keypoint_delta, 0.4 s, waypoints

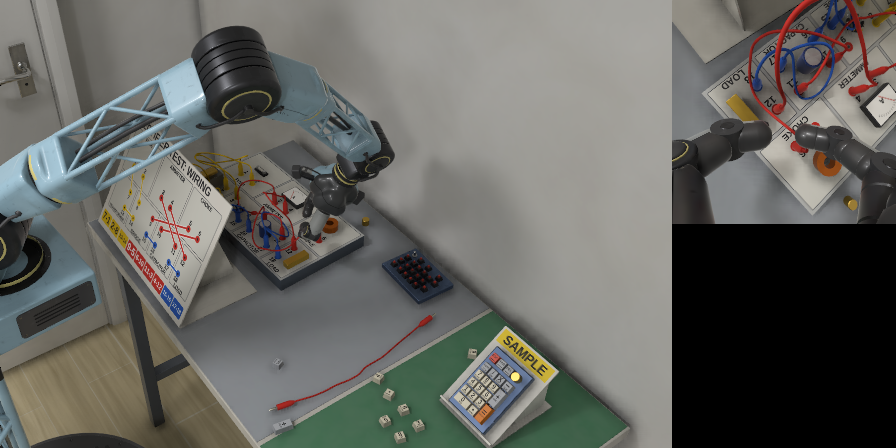R -61 1236 1437, -48 86 18, 9 -16 98, 20, tips 0 -23 158, 30 125 157, 0 20 160, -30 124 157. Base. Camera 1358, 0 65 76, 100 -1 0

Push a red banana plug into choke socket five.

R503492500499499503498500494t500501500i500500500m500500500r500500500 B500500500
